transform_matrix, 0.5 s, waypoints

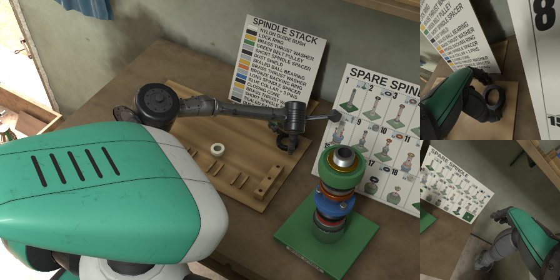R 467 -407 405, 2 0 -100, 100 3 2, 96, tips 15 -12 123, 21 106 124, 4 106 125, -13 107 122, -28 104 102. L 676 95 26, 1 1 -100, -75 -66 -1, 73, tips 15 -6 125, 23 -96 126, 6 -91 125, -10 -41 65, -21 -39 59. Base. Camera -149 -341 1050, 51 44 -74, 61 -79 -5
right matrix: -0.032 0.999 0.021 0.467 0.999 0.032 0.000 -0.407 -0.001 0.021 -1.000 0.405; gripper: 0.096; thumb: 0.015 -0.012 0.123; index: 0.021 0.106 0.124; middle: 0.004 0.106 0.125; ring: -0.013 0.107 0.122; little: -0.028 0.104 0.102
left matrix: 0.662 -0.750 0.010 0.676 -0.750 -0.662 0.008 0.095 0.001 -0.013 -1.000 0.026; gripper: 0.073; thumb: 0.015 -0.006 0.125; index: 0.023 -0.096 0.126; middle: 0.006 -0.091 0.125; ring: -0.010 -0.041 0.065; little: -0.021 -0.039 0.059
base: 0.000 0.000 0.000

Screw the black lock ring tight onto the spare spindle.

right matrix: -0.032 0.999 0.021 0.466 0.999 0.032 0.000 -0.406 -0.001 0.021 -1.000 0.405
left matrix: 0.661 -0.750 0.011 0.675 -0.750 -0.661 0.008 0.095 0.001 -0.014 -1.000 0.023; gripper: 0.062; thumb: 0.015 -0.012 0.125; index: 0.023 -0.085 0.125; middle: 0.006 -0.084 0.125; ring: -0.010 -0.040 0.066; little: -0.021 -0.040 0.059
